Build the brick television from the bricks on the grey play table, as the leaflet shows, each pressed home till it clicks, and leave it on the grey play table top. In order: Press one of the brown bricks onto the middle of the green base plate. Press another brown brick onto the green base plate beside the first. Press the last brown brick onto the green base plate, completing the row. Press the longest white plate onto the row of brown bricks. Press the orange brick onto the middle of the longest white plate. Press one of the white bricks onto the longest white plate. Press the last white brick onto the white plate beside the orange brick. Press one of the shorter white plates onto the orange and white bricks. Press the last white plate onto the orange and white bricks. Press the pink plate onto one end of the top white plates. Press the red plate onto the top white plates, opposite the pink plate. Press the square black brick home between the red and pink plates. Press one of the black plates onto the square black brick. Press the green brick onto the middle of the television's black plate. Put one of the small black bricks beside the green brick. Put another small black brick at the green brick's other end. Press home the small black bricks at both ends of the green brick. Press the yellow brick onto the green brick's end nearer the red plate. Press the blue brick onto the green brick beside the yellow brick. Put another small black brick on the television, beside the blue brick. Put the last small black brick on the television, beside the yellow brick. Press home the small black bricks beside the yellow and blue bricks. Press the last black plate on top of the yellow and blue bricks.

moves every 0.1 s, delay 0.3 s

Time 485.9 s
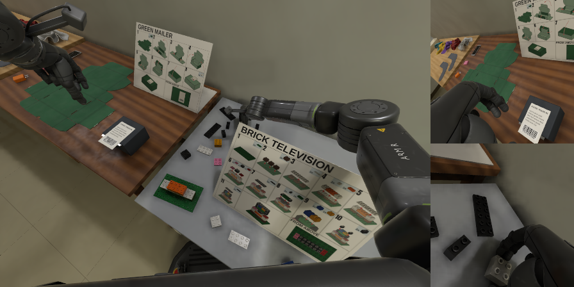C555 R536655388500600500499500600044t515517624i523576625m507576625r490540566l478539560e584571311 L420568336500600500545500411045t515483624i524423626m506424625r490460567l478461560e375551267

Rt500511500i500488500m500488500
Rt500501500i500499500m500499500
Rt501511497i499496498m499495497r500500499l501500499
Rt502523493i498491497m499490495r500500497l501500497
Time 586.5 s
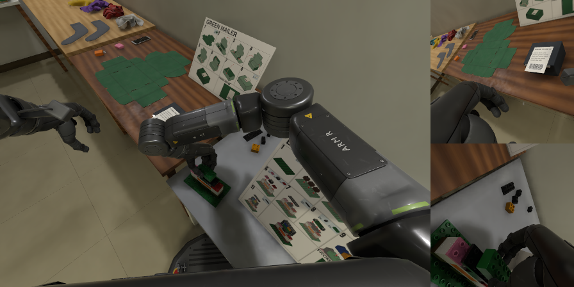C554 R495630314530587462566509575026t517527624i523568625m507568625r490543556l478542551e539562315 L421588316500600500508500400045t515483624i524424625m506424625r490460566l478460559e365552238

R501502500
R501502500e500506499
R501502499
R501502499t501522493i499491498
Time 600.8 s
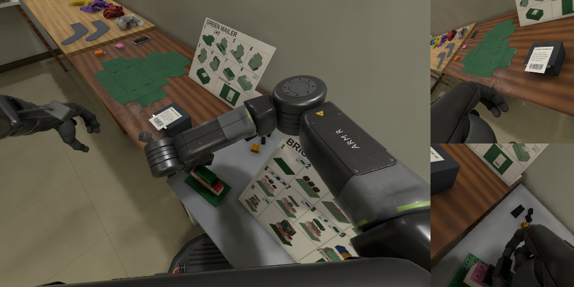C554 R487631320500600501562499578016t518525607i518567608m506545563r490542556l478541551e545562316 L421589316500600500508500400045t515483624i524424625m506424625r490460566l478460559e366552238

R502504499
R502502499
R501502499
hold
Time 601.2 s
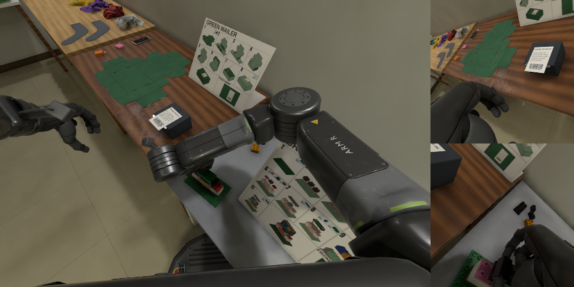C554 R488636320500600501562499578016t518525607i518567608m506545563r490542556l478541551e546568315 L421589316500600500508500400045t515483624i524424625m506424625r490460566l478460559e365552238

R501501500
hold
hold
Rt500505498i500493497
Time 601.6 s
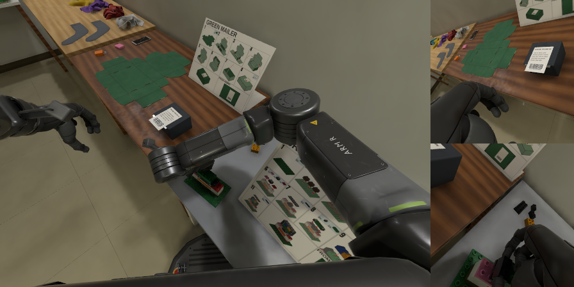C554 R488637320500600501563499578016t518525607i518567608m506545563r490542556l478541551e546568315 L421589316500600500508500400045t515483624i524424625m506424625r490460566l478460559e365552238

Rt499500500i500499500
Rt500499500i500501500
Rt500498500i501502500
R501499500t500497500i500502500
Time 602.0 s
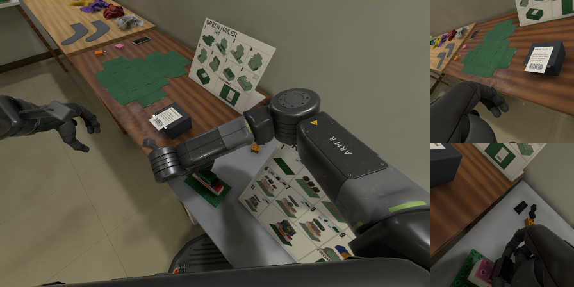C554 R488637320500600501562499578016t518525607i517567608m506545563r490542556l478541551e546568315 L421589316500600500508500400045t515483624i524424625m506424625r490460566l478460559e366552238

R501496500t500497500i500503500
R502482500t498493500i499508499m500499504r500500503l500499502e499480504
R506469503500499501500t498495500m500499506r500499504l501498505e501461506
R521468514499497501500t499498499i499504499m500500506r501497504l500499504e521453508
R539478525497495501500i499501500m500500506r500499505e544464506
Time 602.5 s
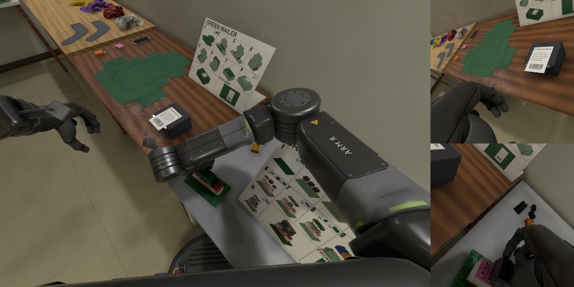C554 R488636320500600501562499578022t517521607i518571609m506545563r490542556l478541551e546568315 L421589316500600500508500400045t515483624i524424625m506424625r490460566l478460559e365552238

R552492532496495502500m500500505r500500504l500500502
R556501535497495502500r500501503
R555507535497495502500m500500502r500500502l501500502
R554509534498495501500r500500502e558502488
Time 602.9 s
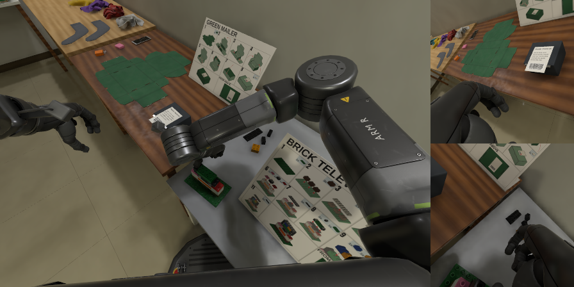C554 R498625327498600499559502581028t516518606i516576608m506544571r490540562l478540556e554553318 L421589316500600500508500400045t515483624i524424625m506424625r490460566l478460559e366552238

R554510534498495501500l500500502
R554511534498495501500
R555512535498496501500l500499501
R554512535498496502500
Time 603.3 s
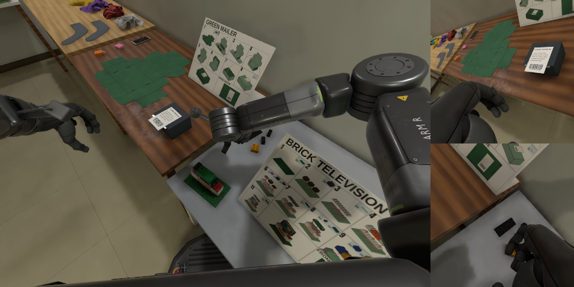C554 R519629341496600495553507585027t516518606i516576608m506544574r490541565l479540558e579550315 L421589316500600500508500400045t515483624i524424625m506424625r490460566l478460559e365552238

R554514535497496502500
R553514533498495501500l501500500
R548515530498496501500
R541517526498496501500
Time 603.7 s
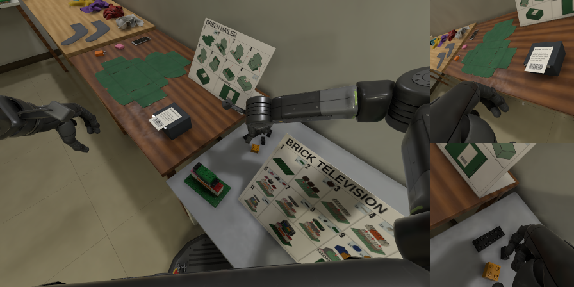C554 R541634355494599491547511587027t516518606i516576608m506544574r490541566l478539559e596551308 L421589316500600500508500400045t515483624i524424625m506424625r490460566l478460559e365552238

R530519519499497501500
R520519512500498500500
R511512506
hold
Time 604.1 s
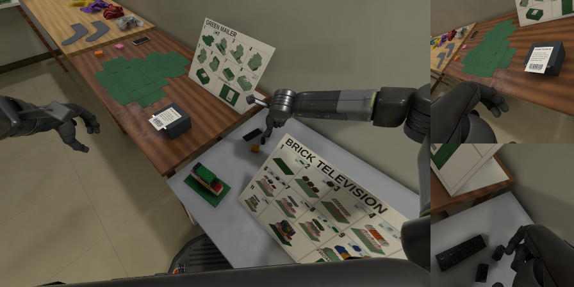C554 R559641367493599486542515590027t516518606i516576608m506544574r490541566l479539559e604554303 L421589316500600500508500400045t515483624i524424625m506424625r490460566l478460559e365552238

hold
hold
hold
R500508499
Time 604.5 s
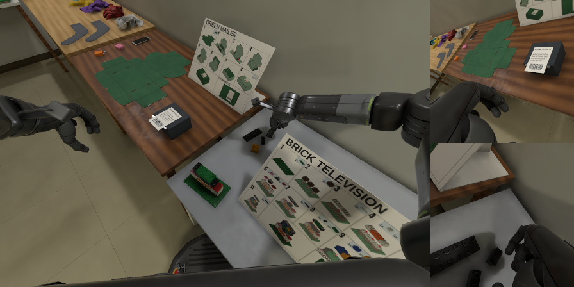C554 R563645369494599486541515590027t516518606i516576608m506544574r490541566l479539559e605557303 L421589316500600500508500400045t515483624i524424625m506424625r490460566l478460559e365552238

R499516498
R499520498
R500514499
R500510499
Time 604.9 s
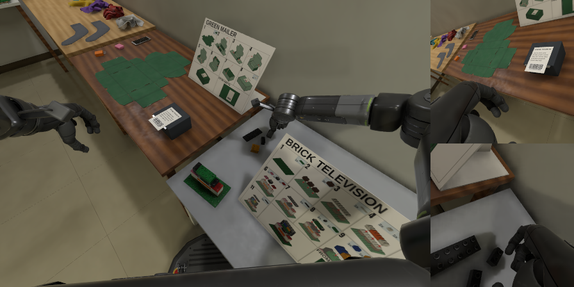C554 R563647369494599487541515590027t516518606i516576608m506544574r490541566l479539559e605557303 L421589316500600500508500400045t515483624i524424625m506424625r490460566l478460559e365552238

R501506499
R504502495
R508499491
R510499488
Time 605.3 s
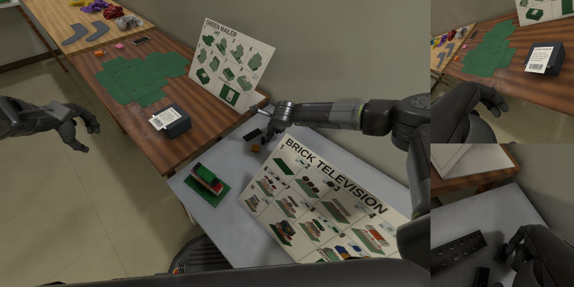C554 R562653368494599486541515590027t516518606i516576608m506544574r490541566l479539559e603561303 L421589316500600500508500400045t515483624i524424625m506424625r490460566l478460559e365552238

R509499489
R506499493
R503498497
R501495500
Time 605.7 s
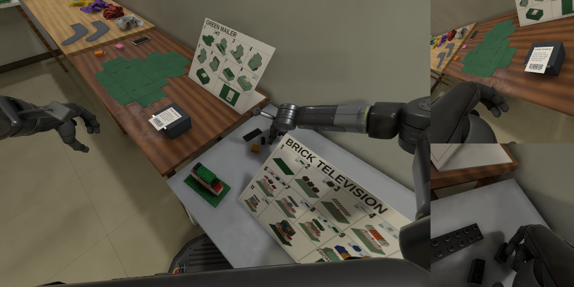C554 R565653365494599487541515590027t516518606i516576608m506544574r490541566l479539559e606561302 L421589316500600500508500400045t515483624i524424625m506424625r490460566l478460559e365552238

R500490500
R500485500
R500482499e503488499
R500487499
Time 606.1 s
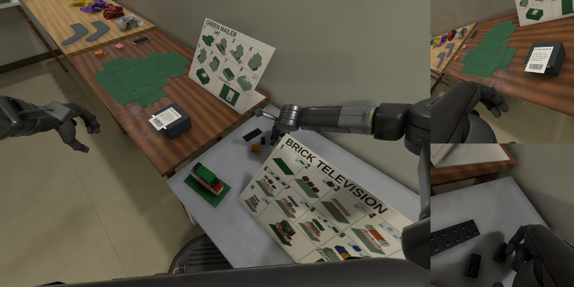C554 R566652364494599487541515590027t516518606i516576608m506544574r490541566l479539559e608560300 L421589316500600500508500400045t515483624i524424625m506424625r490460566l478460559e365552238

hold
hold
hold
R502488502501501500500
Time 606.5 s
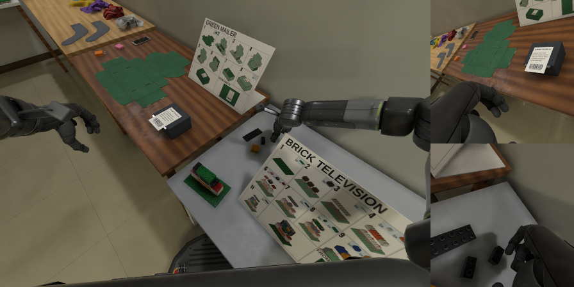C554 R566647364494599487541515590027t516518606i516576608m506544574r490541566l479539559e609556300 L421589316500600500508500400045t515483624i524424625m506424625r490460566l478460559e365552238

R503480505504502498500
R506489513508503496500
R507508518510504495500
R506520515508503496500
R503520508505501498500
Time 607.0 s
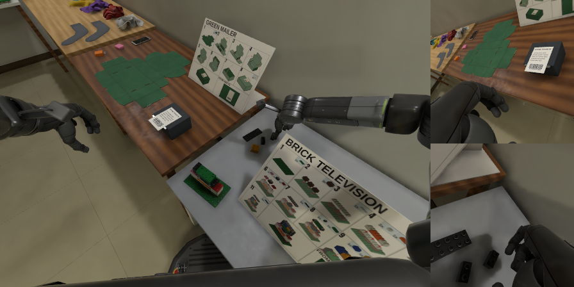C554 R567642366495599490543511590027t516518606i516576608m506544574r490541566l479539559e609555300 L421589316500600500508500400045t515483624i524424625m506424625r490460566l478460559e365552238

R502513502502500499500
R501504500
hold
hold
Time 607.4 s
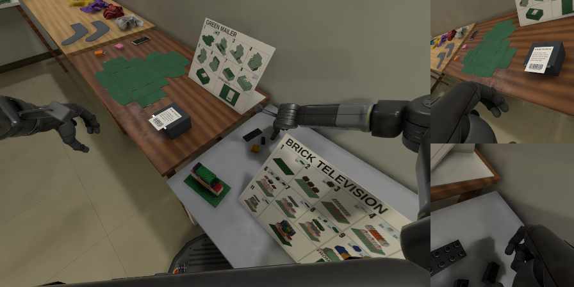C554 R569649371499600500546501589027t516518606i516576608m506544574r490541566l479539559e606559301 L421589316500600500508500400045t515483624i524424625m506424625r490460566l478460559e365552237

hold
R500509499
R500518499500499500500
R500522499
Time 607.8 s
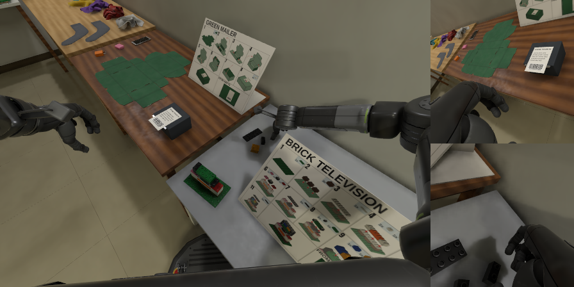C554 R569650371500600500546500589027t516518606i516576608m506544574r490541566l479539559e606560302 L421589316500600500508500400045t515483624i524424625m506424625r490460566l478460559e365552238

R501518500t500502500i500497500
R501510500t501508500i501492500
Rt501511500i501488500
Rt501510500i501488500
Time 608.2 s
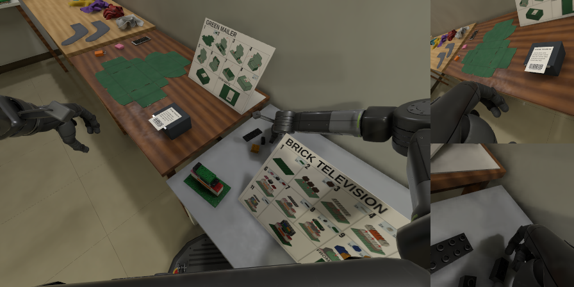C554 R569657371500600500545500589027t516518606i516576608m506544574r490541566l479539559e604563302 L421589316500600500508500400045t515483624i524424625m506424625r490460566l478460559e365552238

Rt500503500i500500499
Rt500498498i501497497m500500499r500500499l500500499
Rt500503497i502492495m500500497r500500497l500500497
Rt500507497i502488495
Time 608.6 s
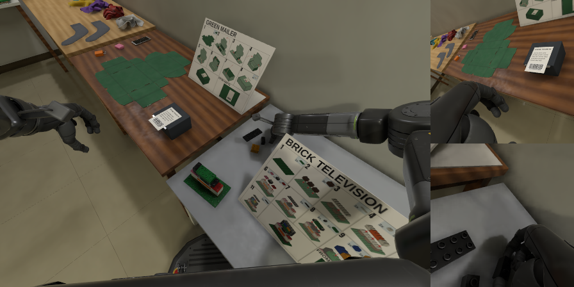C554 R569658372500600500545500589015t517525607i517567609m506544574r490541566l479539559e603565303 L421589316500600500508500400045t515483624i524424625m506424625r490460566l478460559e365552238

Ri501491497m500500497r500500497l501500497
Rt501511497i502487496m500500497r500500497
R500496499t501511496m500500497l501501498
R500481499m500500497r500500497l500501498
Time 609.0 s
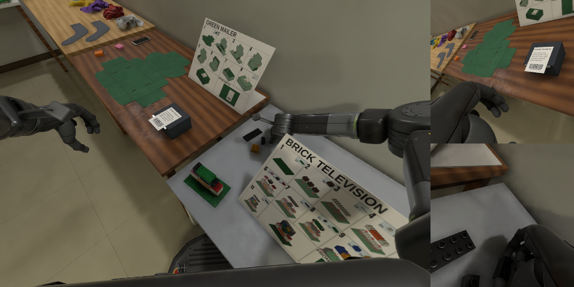C554 R569658371500600500545500589016t517524606i517567607m506544571r490541563l479539557e603565303 L421589316500600500508500400045t515483624i524424625m506424625r490460566l478460559e365552238

R498464499500501501500i502487494m500500497l500500498
R488451495495505503500m500500497r500501497l500500498
R476450488489511506500e496471506
R460460480484517509500m500500497l500501499
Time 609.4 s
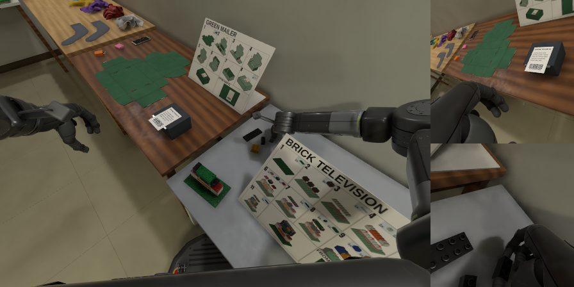C554 R569654371500600500545500589015t517525607i518567608m506544567r490540560l479540554e604563302 L421589316500600500508500400045t515483624i524424625m506424625r490460566l478460559e365552238

R450474472483521511500m500501498r499501498l500501499
R446484462486520509500
R449486456491518505500
R453486450497514499500
